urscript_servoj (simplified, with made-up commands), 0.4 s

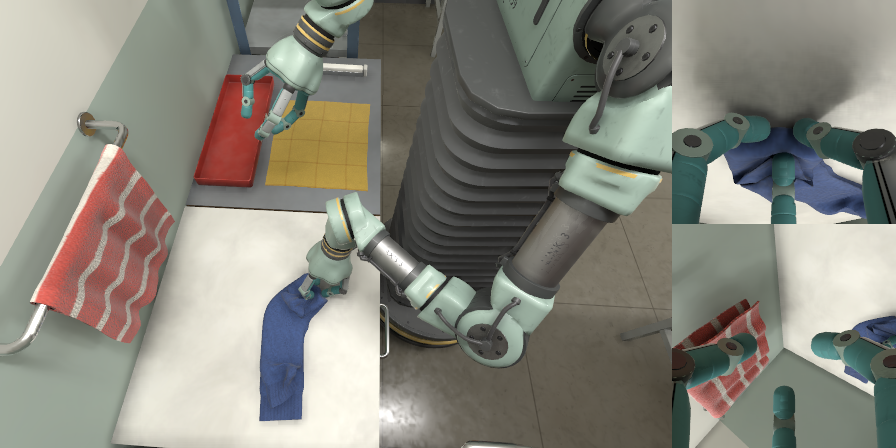R joints 105 9 -117 117 -155 68 140, 507 79 1100, 58 34 -74, -77 54 -34, 47, tips 0 -31 147, 27 16 147, -27 16 147. L joints 15 34 -43 107 52 -112 60, 419 275 798, 26 22 -94, -92 36 -17, 22, tips 0 17 146, 18 -10 146, -17 -10 146. Torso joints 501. Base. Camera 371 530 1556, 1 -48 -88, -100 -1 -1
right: servoj([1.8406, 0.1580, -2.0495, 2.0482, -2.7073, 1.1908, 2.4390])
right: rq_move(171)
right: set_thumb([0.000, -0.031, 0.147])
right: set_index([0.027, 0.016, 0.147])
right: set_middle([-0.027, 0.016, 0.147])
left: servoj([0.2623, 0.5971, -0.7427, 1.8667, 0.9010, -1.9519, 1.0502])
left: rq_move(215)
left: set_thumb([0.000, 0.017, 0.146])
left: set_index([0.018, -0.010, 0.146])
left: set_middle([-0.017, -0.010, 0.146])
set_torso([0.501])
set_base([0.000, 0.000, 0.0000])

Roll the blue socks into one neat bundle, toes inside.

right: servoj([1.8405, 0.1576, -2.0494, 2.0469, -2.7062, 1.1900, 2.4383])
right: rq_move(172)
right: set_index([0.027, 0.015, 0.147])
right: set_middle([-0.028, 0.015, 0.147])
left: servoj([0.2697, 0.5997, -0.7421, 1.8499, 0.8983, -1.9334, 1.0343])
left: rq_move(239)
left: set_thumb([0.000, 0.009, 0.147])
left: set_index([0.012, -0.006, 0.147])
left: set_middle([-0.010, -0.005, 0.146])
set_base([0.000, 0.000, 0.0001])
